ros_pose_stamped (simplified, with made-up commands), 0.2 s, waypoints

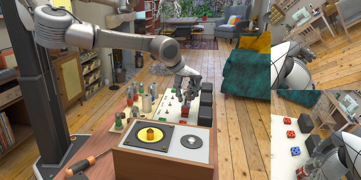R 721 -392 138, 0 -1 -100, 87 50 0, 35, tips 14 24 134, 26 75 135, 7 75 135, -11 47 60. L 677 167 396, 0 0 -100, -100 0 0, 104, tips 9 10 133, 25 -112 135, 7 -113 135, -11 -113 131. Camera 607 -1113 488, -11 91 -40, 99 9 -5
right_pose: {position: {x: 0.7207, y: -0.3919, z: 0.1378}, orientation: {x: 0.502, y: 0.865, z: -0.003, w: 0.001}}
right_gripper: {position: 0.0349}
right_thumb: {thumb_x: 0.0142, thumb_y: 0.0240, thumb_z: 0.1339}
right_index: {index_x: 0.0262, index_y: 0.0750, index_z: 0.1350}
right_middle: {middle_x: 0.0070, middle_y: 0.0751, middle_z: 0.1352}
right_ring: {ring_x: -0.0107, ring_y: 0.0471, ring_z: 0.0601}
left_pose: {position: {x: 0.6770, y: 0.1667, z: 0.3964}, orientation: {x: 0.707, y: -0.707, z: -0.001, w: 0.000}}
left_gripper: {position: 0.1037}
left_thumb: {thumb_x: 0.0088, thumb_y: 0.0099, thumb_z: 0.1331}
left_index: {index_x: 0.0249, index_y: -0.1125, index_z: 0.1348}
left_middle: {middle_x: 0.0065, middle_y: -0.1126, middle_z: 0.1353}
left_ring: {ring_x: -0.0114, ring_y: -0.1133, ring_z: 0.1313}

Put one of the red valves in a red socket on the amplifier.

right_pose: {position: {x: 0.7204, y: -0.3918, z: 0.1361}, orientation: {x: 0.502, y: 0.865, z: -0.002, w: 0.001}}
right_gripper: {position: 0.0360}
right_thumb: {thumb_x: 0.0143, thumb_y: 0.0235, thumb_z: 0.1338}
right_index: {index_x: 0.0260, index_y: 0.0758, index_z: 0.1349}
right_middle: {middle_x: 0.0069, middle_y: 0.0759, middle_z: 0.1350}
right_ring: {ring_x: -0.0107, ring_y: 0.0464, ring_z: 0.0602}
left_pose: {position: {x: 0.6776, y: 0.1665, z: 0.3962}, orientation: {x: 0.707, y: -0.707, z: -0.001, w: 0.000}}
